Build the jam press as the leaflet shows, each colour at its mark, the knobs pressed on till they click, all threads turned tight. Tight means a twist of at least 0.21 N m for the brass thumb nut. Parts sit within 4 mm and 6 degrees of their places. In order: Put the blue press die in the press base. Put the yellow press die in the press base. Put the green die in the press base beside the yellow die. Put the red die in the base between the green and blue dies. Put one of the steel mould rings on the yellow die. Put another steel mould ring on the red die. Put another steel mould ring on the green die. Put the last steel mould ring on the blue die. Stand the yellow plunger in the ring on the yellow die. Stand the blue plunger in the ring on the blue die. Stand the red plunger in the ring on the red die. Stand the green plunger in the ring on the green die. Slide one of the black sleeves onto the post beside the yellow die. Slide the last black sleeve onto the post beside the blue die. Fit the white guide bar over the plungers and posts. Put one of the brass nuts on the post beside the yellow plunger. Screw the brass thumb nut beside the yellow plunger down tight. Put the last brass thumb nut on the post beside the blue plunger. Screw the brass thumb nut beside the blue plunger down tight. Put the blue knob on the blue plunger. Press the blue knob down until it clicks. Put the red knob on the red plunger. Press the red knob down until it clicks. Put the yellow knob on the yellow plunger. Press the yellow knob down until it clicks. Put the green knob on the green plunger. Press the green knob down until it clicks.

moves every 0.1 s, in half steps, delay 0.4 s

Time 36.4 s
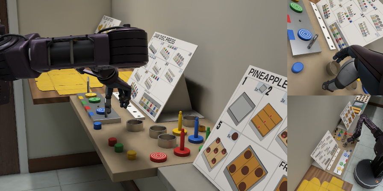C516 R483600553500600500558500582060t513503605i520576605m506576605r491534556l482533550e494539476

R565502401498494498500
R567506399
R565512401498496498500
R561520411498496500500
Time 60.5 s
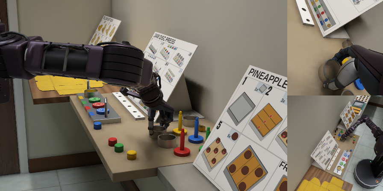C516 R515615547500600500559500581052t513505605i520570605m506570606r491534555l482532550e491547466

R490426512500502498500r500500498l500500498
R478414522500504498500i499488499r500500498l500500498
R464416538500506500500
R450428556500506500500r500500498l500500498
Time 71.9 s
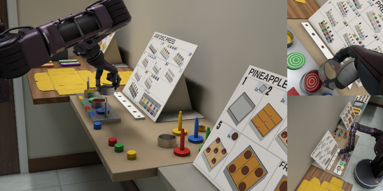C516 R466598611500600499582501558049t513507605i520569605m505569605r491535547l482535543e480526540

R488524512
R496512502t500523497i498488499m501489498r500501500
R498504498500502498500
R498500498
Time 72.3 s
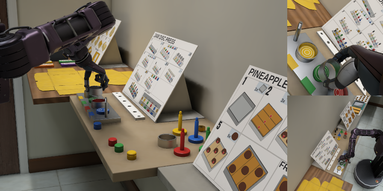C516 R455603624500600499582501557049t513507605i520569605m505569605r491535547l482535543e467530555

hold
hold
R500502500
R500506500
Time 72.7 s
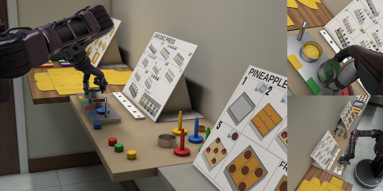C516 R454605624500600500583500556049t512507605i520569605m506569605r491536547l482535543e466533557

R500510500
R500512498
R500516498
R498518498t502524497
R498514500
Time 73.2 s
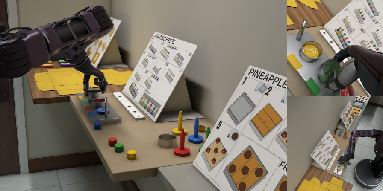C516 R455606624500600499583500556049t512507605i520569605m506569605r491536547l482535543e465534557

hold
hold
R498498498
hold
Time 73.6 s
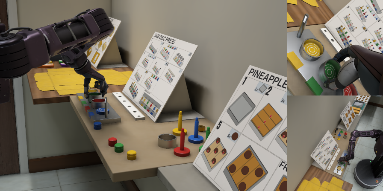C516 R455609624500600500583500556049t512507605i520569605m506569605r491536547l482535543e466536558

Rt501512499i499494499m500494499
Rt499500500i500499500m500499500
R498496500t500498500i500502500m500502500
Rt500496500i500504500m500504500
R498488498t500493500i500510500m500510500r500500501l500500501
R498474498t501493500r500500503l500498504
R502464486t501497500i500505500m500505500r500498505l500499503e508468486
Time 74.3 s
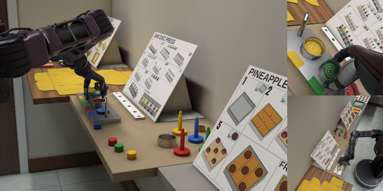C516 R455610624500600500583500556052t512505605i520569605m506570605r491536547l482535543e465536558

R508464466r500499503l501498504e520464474
R517470438500502500500r500498503l501499503e536460456
R525478412t500501500r500499503e549464442
R529486396500502500500e555466430
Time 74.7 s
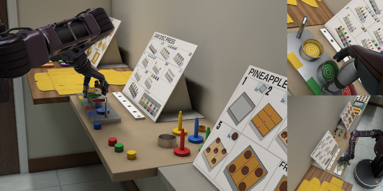C516 R455607624500600500583500556068t512498605i520579605m506579605r491536549l481534545e466535557

R531492388500502500500m499500500r500500502l500500501e549458426
R533496386l500500501e539456426
R537498388498504500500e539464422
R541500388e545480412
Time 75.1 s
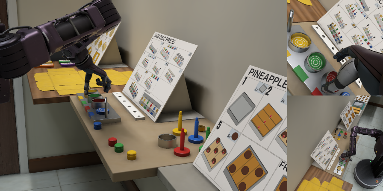C516 R459602612500600500583500555068t512499605i520579605m506579605r491534554l482533549e472528550

R547500392e547490402
R555500394498502500500e549508388
R561500399498504500500e545514376
R567500403e537518368
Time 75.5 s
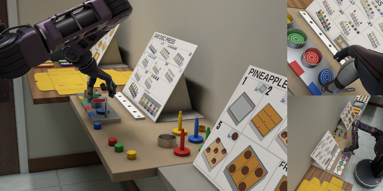C516 R466601590500600501584499554067t512499605i520579605m505579605r491534555l482533550e480520535

R569498407e529528358
R573500413500502500500e521554348
R579500417500504500500e511578338
R583500421e493588348
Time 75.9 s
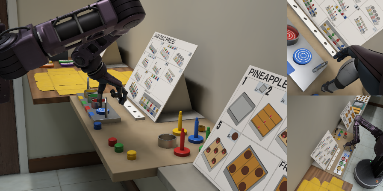C516 R477601570500600500585500552067t512499605i520579605m505579605r491534555l482533550e490521515

R587500423e477586362
R589502423500502498500e467580378
R589504423500504498500e459562398
R585506425e461546420
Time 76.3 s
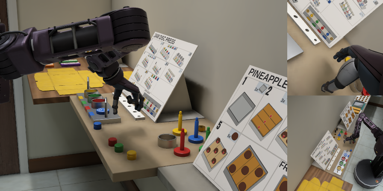C516 R492601553500600500586500551067t512499605i520579605m505579605r491534555l482533550e494530486

R575512435
R558514451498502500500
R540518466
R522516484
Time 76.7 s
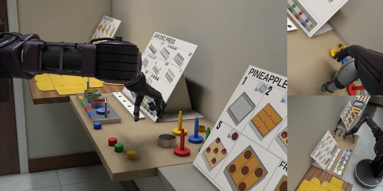C516 R509602538500600500587500550067t512499605i520579605m505579605r491534555l482533550e489545461

hold
R500502500
hold
hold
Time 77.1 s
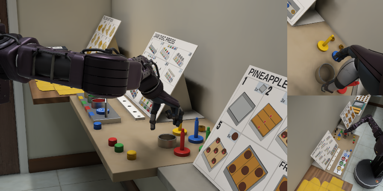C516 R519605529499600500587501549067t512499605i520579605m505579605r491534555l482533550e484550453

R500510502
R502520502
R502532504
R500536502
R500534502
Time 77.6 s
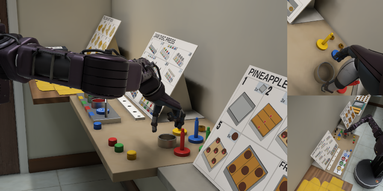C516 R520606529500600500587500549067t512499605i520579605m505579605r491534555l482533550e483550452

R498526502
R498514502
hold
hold
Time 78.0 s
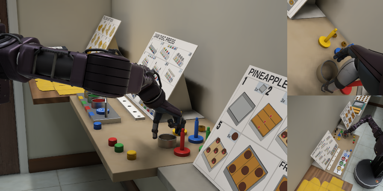C516 R521612529500600499587501549067t512499605i520579605m505579605r491534555l482533550e484550454

hold
Rt500504500i500496500m500495500
R500500500
Rt500504500i500496500m500495500
Rt500504500i500496500m500495500
Rt500504500i500496500m500495500
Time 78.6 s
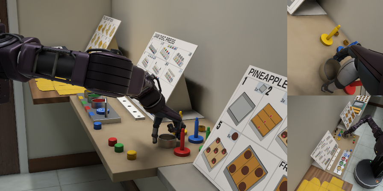C516 R521615529500600500587500549067t512499605i520579605m505579605r491534555l482533550e485550455

Rt500504500i500496500m500495500
Rt500504500i500495500m500495500
Rt500499500i500499500m501500500
Rt500508500i500497500m500496499
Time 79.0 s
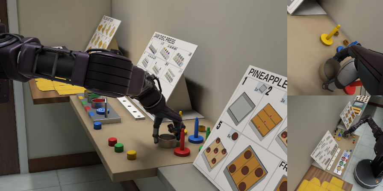C516 R521615529500600500587500549057t513504605i520574605m505573605r491534555l482533550e485550455

Rt501518498i500493499m500493498r500500498l500500498
Rt501525496i499490499m500489497l501500498
Rt501523497i499490499r500500497
R498490502t501524496i499487499m500487497l501501498
R498472502t502523496r500500498
R496446504500498498500r500500498l500500498
